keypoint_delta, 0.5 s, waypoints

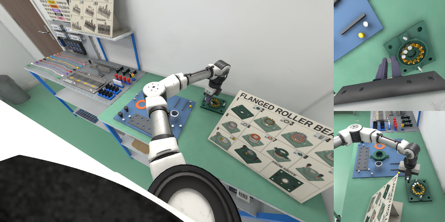R 268 510 516, 0 100 0, 71 0 70, 12. Base. Head 26 50. Camera 1438, 0 77 64, 100 0 0

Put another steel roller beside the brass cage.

R555511507507499502495499501 B500500500 E499500
